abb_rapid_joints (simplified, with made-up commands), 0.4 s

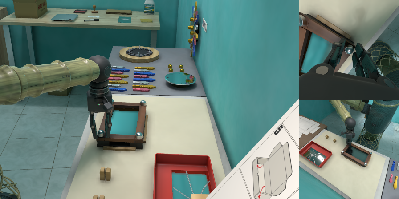R joints 126 39 62 108 -65 -79 -45, 696 -133 81, 1 0 -100, -97 -25 -1, 32. Torso joints 405. Base. Camera 866 -1093 694, 0 89 -45, 100 2 3
MoveAbsJ [125.8,39.1,62.3,107.7,-65.3,-79.1,-45.0], v10, fine, tool0;
g_MoveTo 31.7;
Set_torso [404.6];
Set_base [0.0,0.0,0.0];

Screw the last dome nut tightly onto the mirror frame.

MoveAbsJ [121.5,40.6,67.9,107.8,-68.2,-82.5,-92.4], v60, fine, tool0;
